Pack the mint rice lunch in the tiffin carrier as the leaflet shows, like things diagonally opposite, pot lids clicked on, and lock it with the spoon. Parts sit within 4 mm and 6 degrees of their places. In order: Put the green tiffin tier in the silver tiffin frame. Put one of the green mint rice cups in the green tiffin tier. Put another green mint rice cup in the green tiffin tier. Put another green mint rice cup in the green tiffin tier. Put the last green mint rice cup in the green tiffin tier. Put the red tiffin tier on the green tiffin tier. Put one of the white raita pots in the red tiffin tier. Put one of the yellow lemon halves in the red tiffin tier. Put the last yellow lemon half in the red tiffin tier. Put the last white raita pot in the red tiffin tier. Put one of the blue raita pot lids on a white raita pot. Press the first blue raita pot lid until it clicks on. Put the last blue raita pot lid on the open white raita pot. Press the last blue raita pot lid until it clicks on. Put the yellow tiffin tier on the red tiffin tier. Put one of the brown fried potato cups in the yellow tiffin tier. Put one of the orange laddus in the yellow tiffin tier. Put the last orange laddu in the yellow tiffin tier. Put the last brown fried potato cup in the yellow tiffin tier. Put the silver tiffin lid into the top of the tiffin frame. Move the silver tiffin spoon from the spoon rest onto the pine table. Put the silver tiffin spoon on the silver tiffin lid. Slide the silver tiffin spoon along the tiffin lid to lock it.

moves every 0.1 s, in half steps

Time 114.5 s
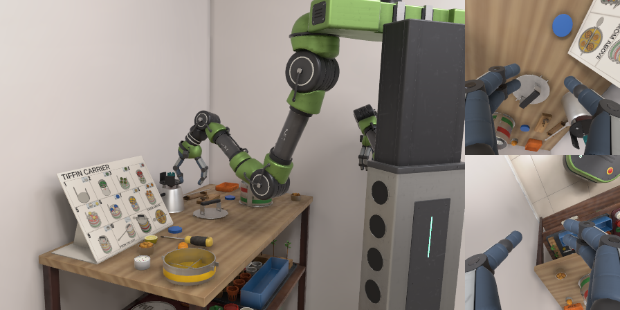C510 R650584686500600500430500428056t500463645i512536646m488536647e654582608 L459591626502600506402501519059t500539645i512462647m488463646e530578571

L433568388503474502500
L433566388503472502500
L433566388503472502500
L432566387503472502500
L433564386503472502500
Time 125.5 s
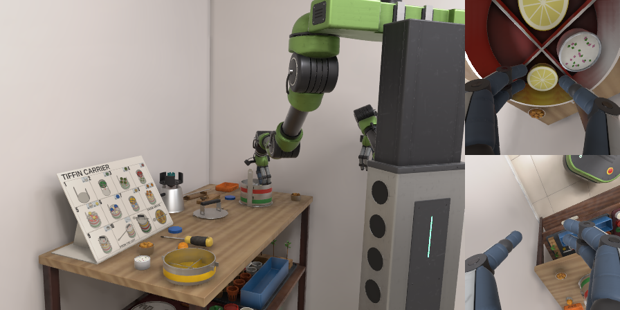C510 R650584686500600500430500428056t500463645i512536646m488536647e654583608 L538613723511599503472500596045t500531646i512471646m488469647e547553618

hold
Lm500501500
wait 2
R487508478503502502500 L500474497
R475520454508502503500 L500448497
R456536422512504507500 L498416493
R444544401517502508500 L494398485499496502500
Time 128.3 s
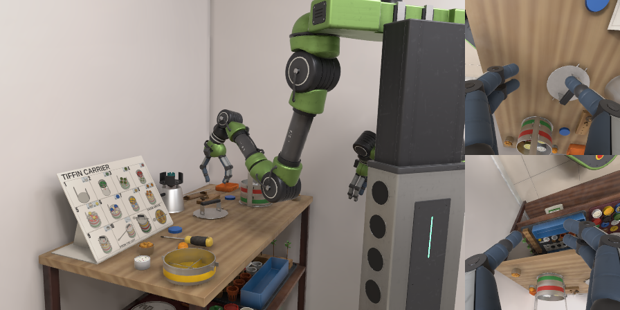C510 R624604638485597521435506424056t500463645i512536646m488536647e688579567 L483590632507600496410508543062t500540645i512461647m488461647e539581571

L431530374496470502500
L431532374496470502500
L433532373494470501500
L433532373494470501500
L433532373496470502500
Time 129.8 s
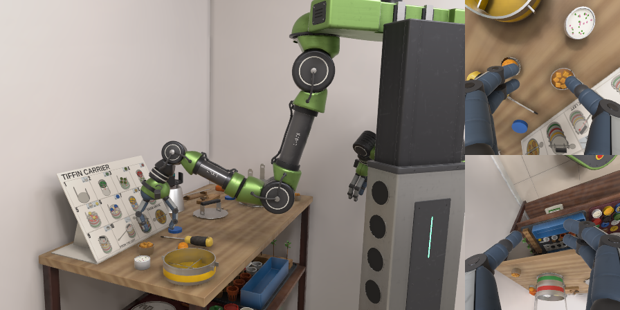C510 R624604638485597521435506424056t500463645i512536646m488536647e688579567 L441612555509599495402508480062t500540645i512461647m488461647e535583551

L441534381496472502500
L451528401496476502500
L463522423499482502500
L479510455499490502500
L491504476
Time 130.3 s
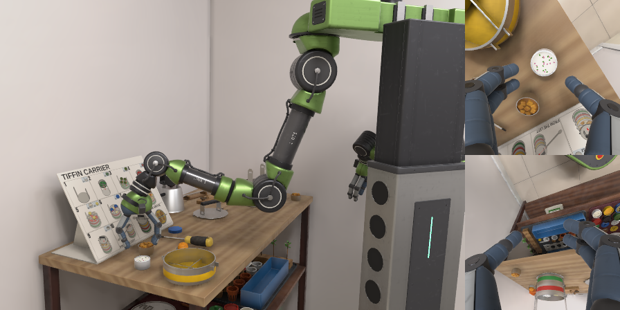C510 R624604637485597521435506424056t500463645i512536646m488536647e688579567 L432617538510599496406508467062t500540645i512461647m488461647e527581547

hold
hold
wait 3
L504498501
L506498502
hold
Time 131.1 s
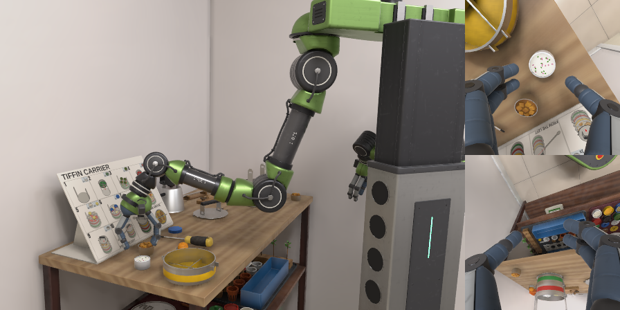C510 R624604637485597521435506424056t500463645i512536646m488536647e688579567 L432617538509599495406507466062t500540645i512461647m488461647e527581547

hold
hold
hold
L503514500
L504532498
L504546498
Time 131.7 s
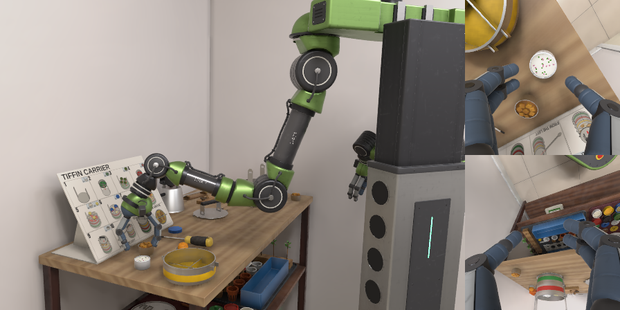C510 R624604638485597521435506424056t500463645i512536646m488536647e688579567 L432619538509599495406507466062t500540645i512461647m488461647e528581547

L504548498
L503546500
L503540500
L503528500
hold
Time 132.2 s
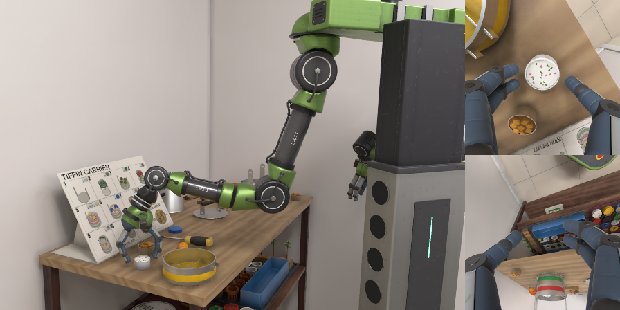C510 R624604638485597521435506424056t500463645i512536646m488536647e688579567 L432629538509599495406507466062t500540645i512461647m488461647e529581547

hold
Lt500496500i500504500m500504500
Lt500488500i500512500m500512500
Lt500488500i500512500
Lt500488500i500512500m500513500
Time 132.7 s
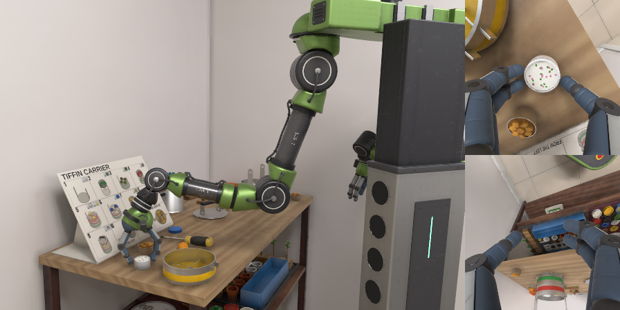C510 R624604638485597521435506424056t500463645i512536646m488536647e688579567 L432629538509599495406507466045t500531646i512469647m488469647e530581547

Lt500499500i500501500m500502500
Lt500497499i500503499m500501499
Lt500494498i500506498m500502498
Lt500492497i500507498m500504498
Lt500491498i500509498m500506499
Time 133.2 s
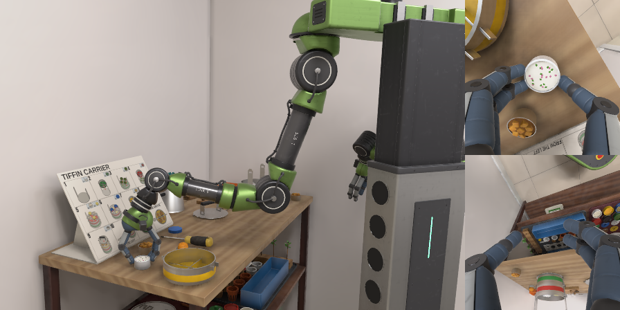C510 R624604638485597521435506424056t500463645i512536646m488536647e688579567 L432629538509599495406507466039t500528645i512470647m488474646e530581547

Lm500505499
Li500510498
hold
hold
L503480500
L503466502
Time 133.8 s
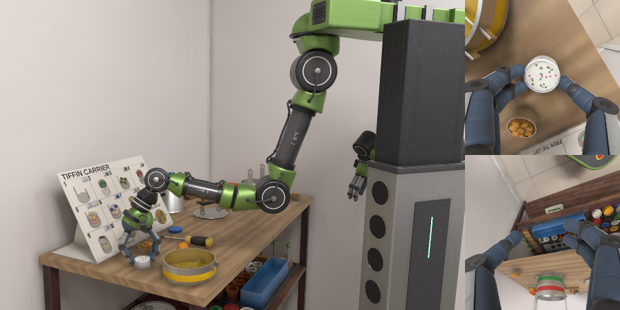C510 R624604638485597521435506424056t500463645i512536646m488536647e688579567 L432629538509599495406507466039t500528645i512470647m488475646e530581547

L512454517
L524456538
L541458565
L554462588
L567464602500498500500
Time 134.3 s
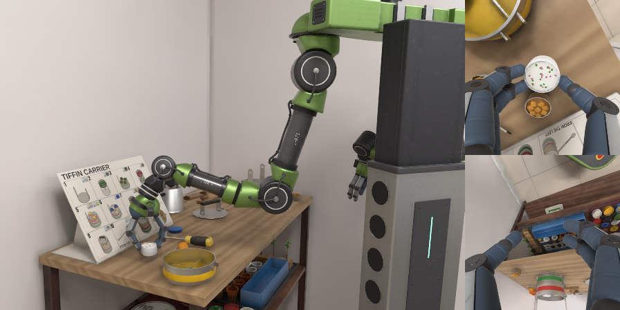C510 R624604637485597521435507424056t500463645i512536646m488536647e688579567 L437620547509599495406507466039t500528645i512470647m488475646e533582549

L572466608
L573468609
L573472609
L573474609
L572476611
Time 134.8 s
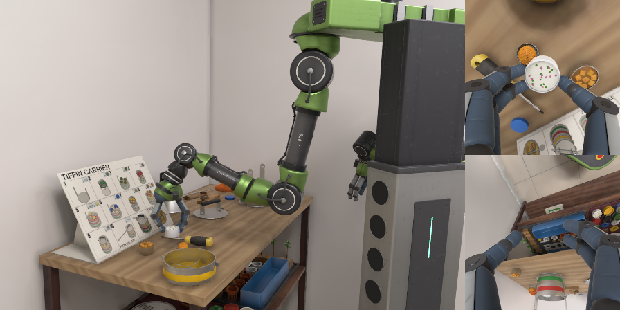C510 R624604638485597521435506424056t500463645i512536646m488536647e688579567 L452615569508599495406506466039t500528645i512470647m488475646e542584552

L570476607
L565478600
L555482583
L544486562
L527490537
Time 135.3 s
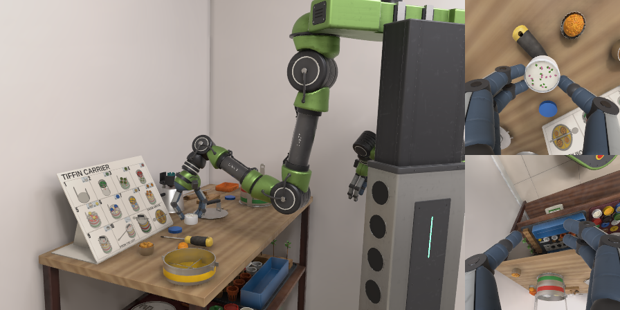C510 R624604638485597521435506424056t500463645i512536646m488536647e688579567 L465611588508599495406506466039t500528645i512470647m488475646e545584554

hold
hold
hold
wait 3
L500500497
hold
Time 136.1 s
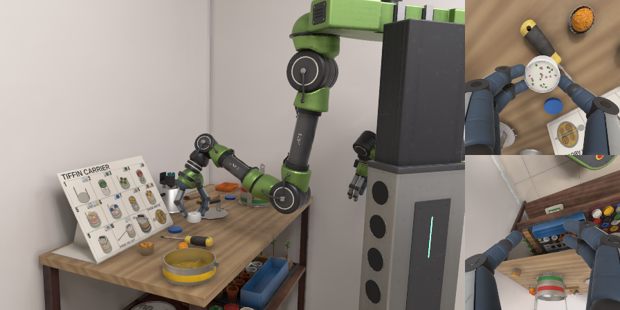C510 R624604638485597521435506424056t500463645i512536646m488536647e688579567 L466610590509599495406507466039t500528645i512470647m488475646e545584555

hold
L501498498
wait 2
R502494497 L502494497
R502482497e503482500 L502480497e500482500
R501462498e501464498 L501462498e500464500
R501446498e500448500 L501444498e500448500
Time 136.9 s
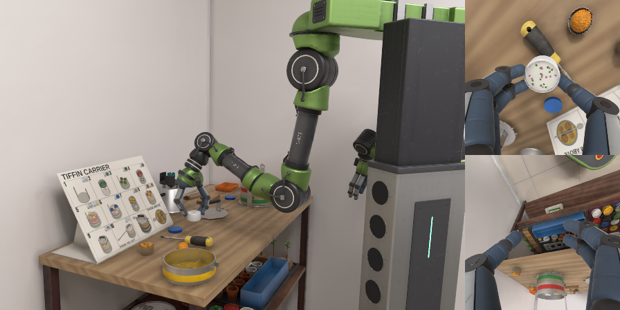C510 R624601637485597521435506424056t500463645i512536646m488536647e688577567 L466608590509599495406507466039t500528645i512470647m488475646e545582555

R501436498e499444502 L501436498e499442502
R503436500e500444500 L501436498e499442502
R503446500e501442498 L501444498e501444498
R503464500e504454498 L503462500e504456498
hold
